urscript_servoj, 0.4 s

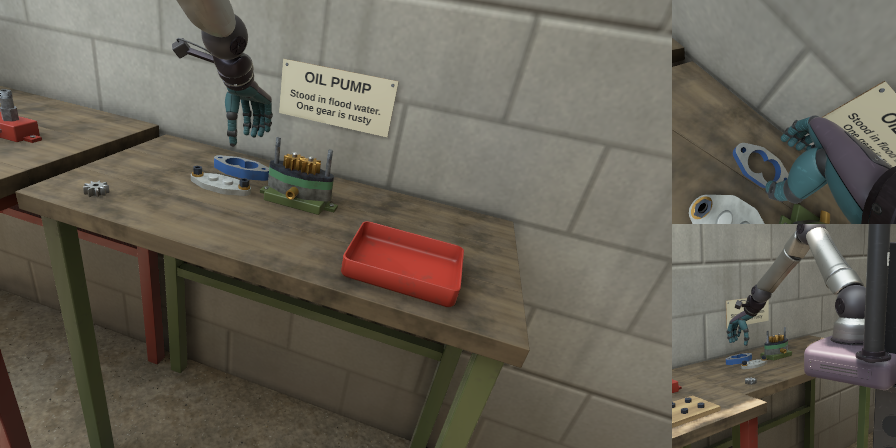R joints 32 52 14 82 9 12 -30, 662 -207 88, 0 0 -100, 100 -10 0, 65, tips 15 7 124, 21 87 125, 4 87 126, -13 87 122, -28 88 109. Torso joints 698. Base. Camera -213 -498 389, 88 6 -47, 14 -98 14
servoj([0.5623, 0.9052, 0.2371, 1.4253, 0.1589, 0.2149, -0.5189])
rq_move(84)
set_thumb([0.015, 0.007, 0.124])
set_index([0.021, 0.087, 0.125])
set_middle([0.004, 0.087, 0.126])
set_ring([-0.013, 0.087, 0.122])
set_little([-0.028, 0.088, 0.109])
set_torso([0.698])
set_base([0.000, 0.000, 0.0000])

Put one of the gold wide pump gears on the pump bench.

servoj([0.8571, 0.8512, 0.4672, 1.3721, 0.1533, 0.4762, -0.8600])
rq_move(85)
set_thumb([0.015, 0.008, 0.124])
set_little([-0.027, 0.088, 0.109])
set_base([0.000, 0.000, 0.0001])
